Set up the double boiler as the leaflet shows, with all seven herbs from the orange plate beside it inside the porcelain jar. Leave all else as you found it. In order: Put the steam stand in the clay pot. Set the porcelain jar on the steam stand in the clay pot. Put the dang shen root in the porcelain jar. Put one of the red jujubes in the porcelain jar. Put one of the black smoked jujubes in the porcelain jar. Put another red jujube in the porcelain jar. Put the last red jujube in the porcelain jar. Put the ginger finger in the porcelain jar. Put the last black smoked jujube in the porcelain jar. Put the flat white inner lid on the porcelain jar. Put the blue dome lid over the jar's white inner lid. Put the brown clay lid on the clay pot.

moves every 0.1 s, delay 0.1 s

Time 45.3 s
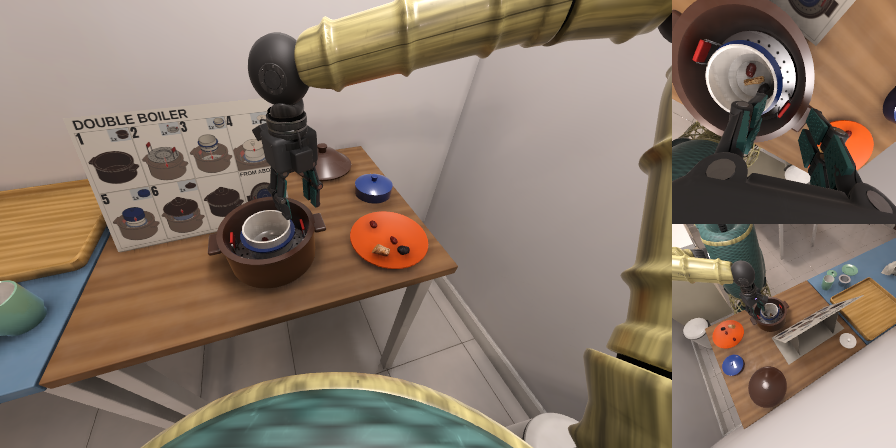C544 R485580350500600500584500554054e602499327 E499544

R546516517500510500500e539512488
R546518516500510500500e537513488
R545520516500510499500e535514489
R544522516500510499500e533515489
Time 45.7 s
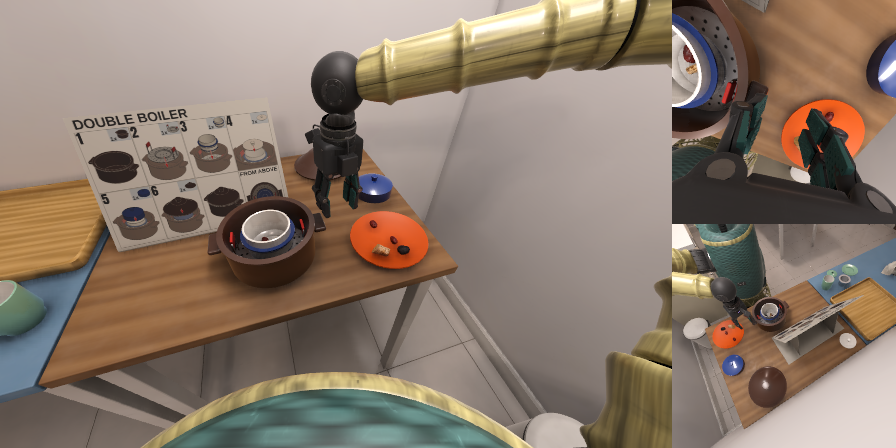C544 R505587357499600500591500541054e619505322 E499544

R543523515500510499500e531516489
R538522513500509499500
R530519511500507500500
R517512506500504500500
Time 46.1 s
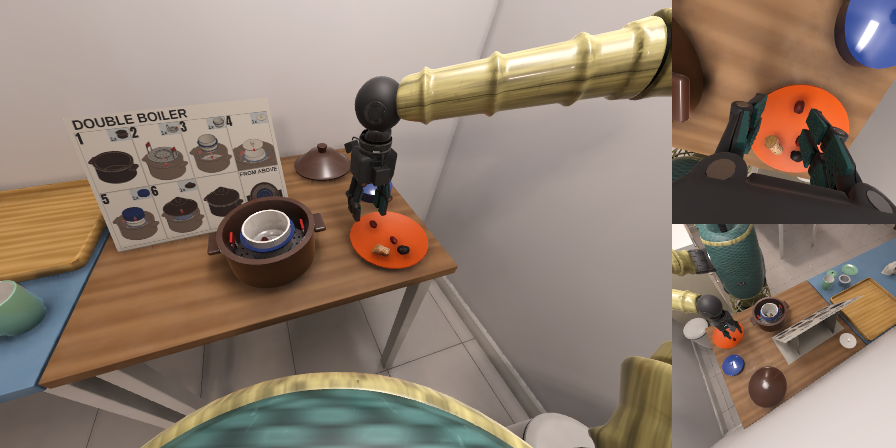C544 R523598363499600500596501528054e631511317 E499544

R507505502
R501501501
hold
R500500500
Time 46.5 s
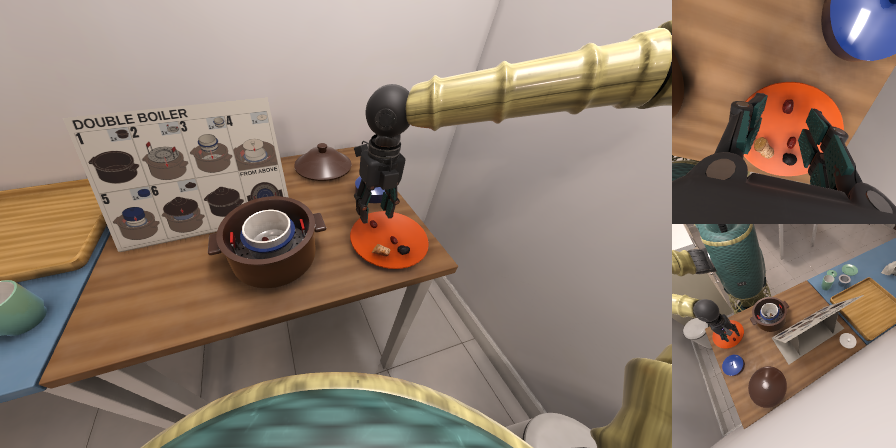C544 R524598364500600500596500527054e632512317 E499544

hold
hold
hold
hold
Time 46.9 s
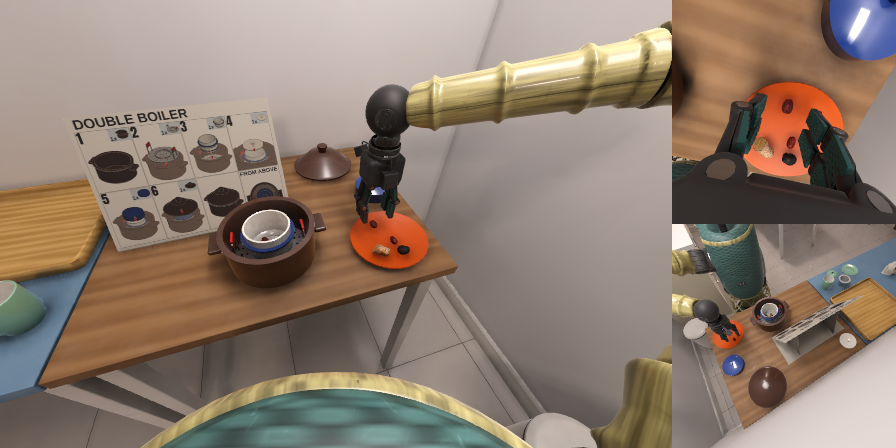C544 R524598364500600500596500527054e632512317 E499544

R502506496500498500476
R505513494500496500500e506508500
R505519494500496500500e505511503
R503522497500496499500e503511506
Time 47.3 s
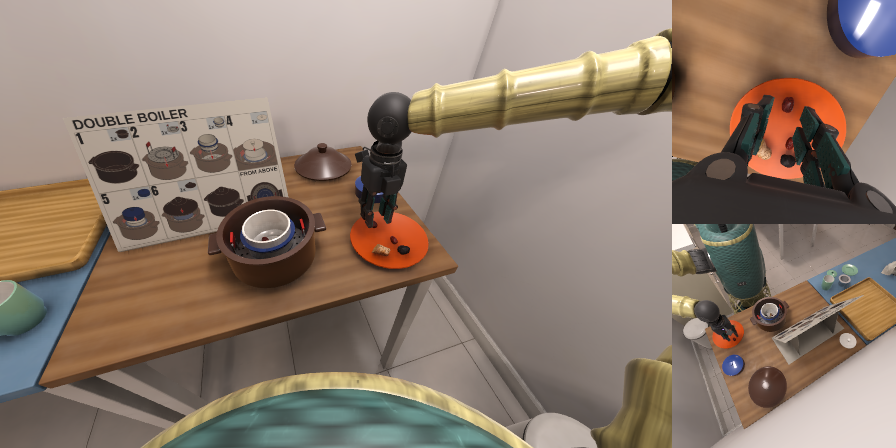C544 R526605362500600500595500532030e634515317 E499544

R500519498
R499513500
R500506500
hold
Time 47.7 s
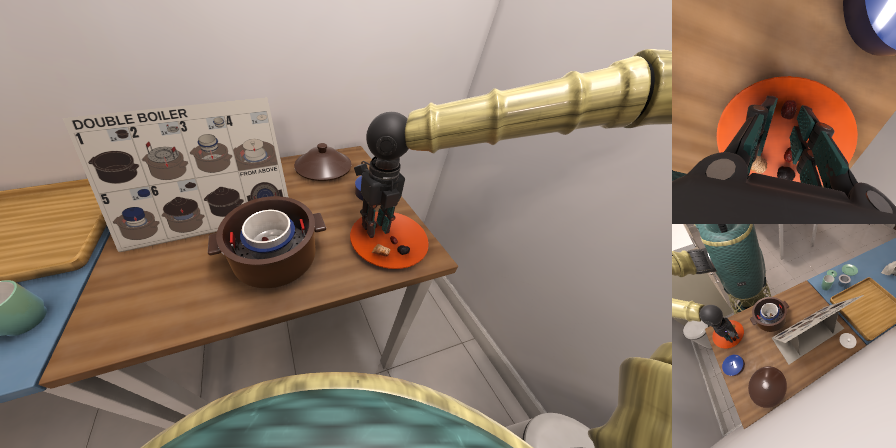C544 R526609361500600500594500534030e633517319 E499544

hold
R500499500500500500481
hold
hold
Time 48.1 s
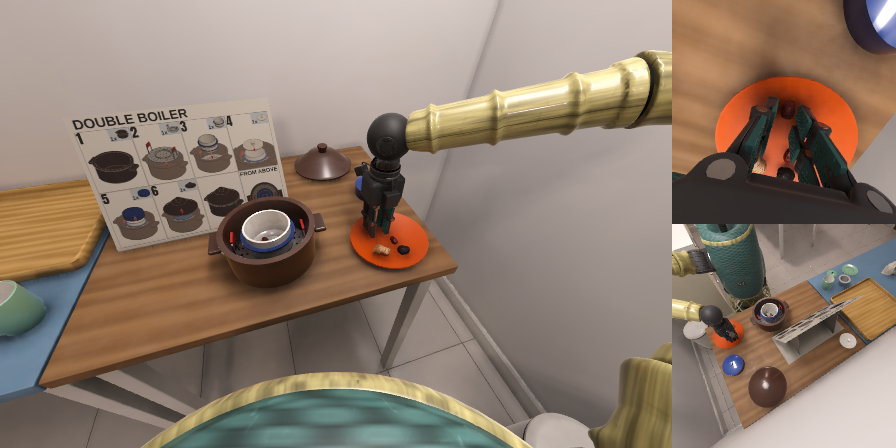C544 R526609362500600500594500534015e633517319 E499544

hold
hold
hold
R499489499
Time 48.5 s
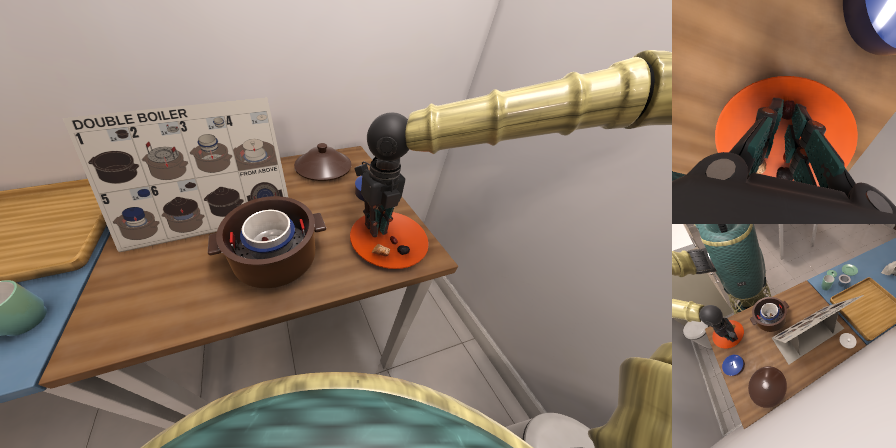C544 R526609362500600500594500534015e633517319 E499544

R499477499
R495468498e500489492
R488465497e495487495
R476466493500500500500e483481501
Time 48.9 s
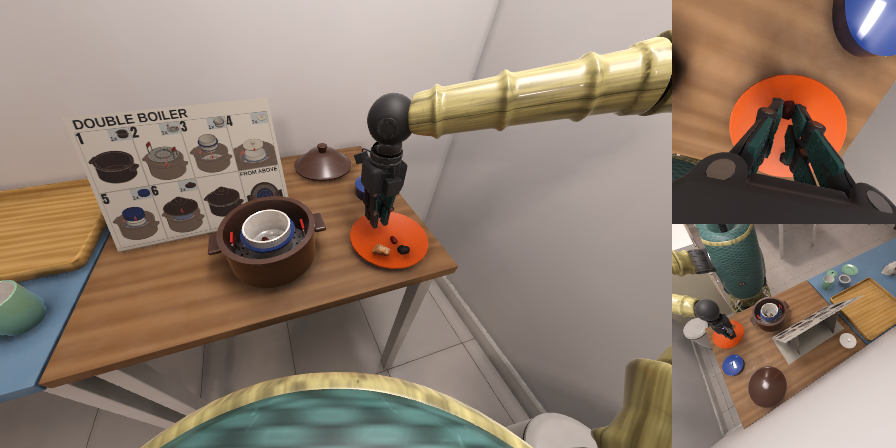C544 R523597361500600500594500534015e632512316 E499544

R463469488e473477506
R455476486e465478511
R452482485500501500500e462480513
R451487485e460482513
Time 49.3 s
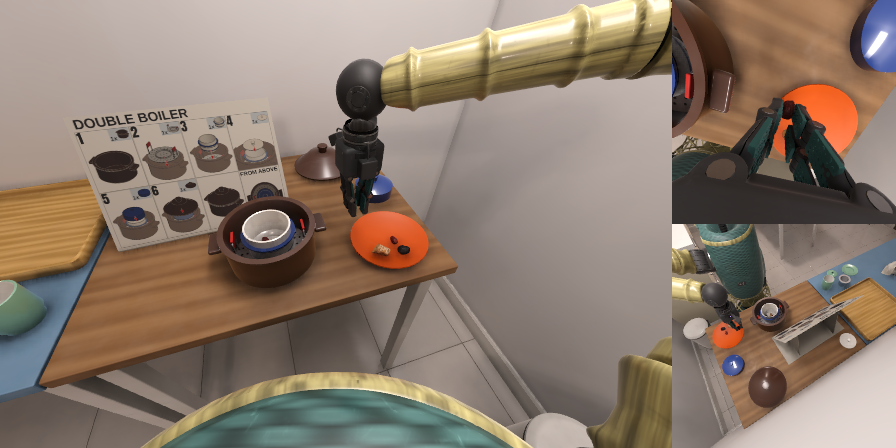C544 R503586354501600500595499533015e618502320 E499544

R450490484e458483513
R449492484e456485513
R449495484e455486512
R449497484e454489511
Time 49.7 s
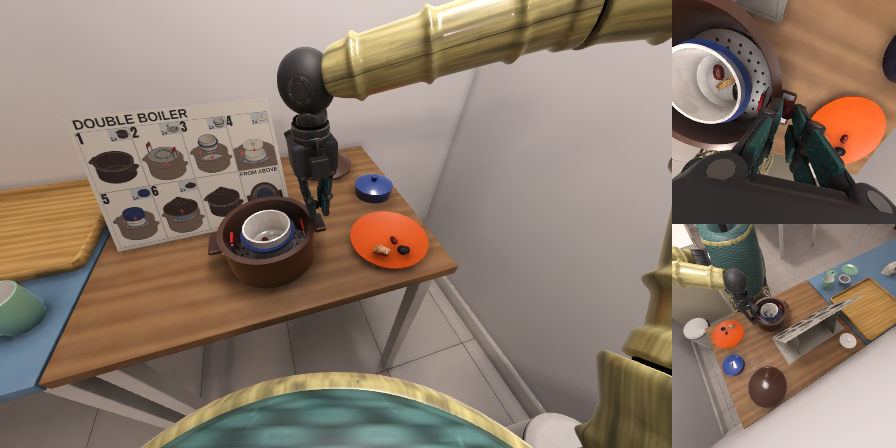C544 R481583347501600500595499533015e599495326 E499544

R450498485500501501500e455490509
R456500486e459493508
R464501488e466495506
R478502493
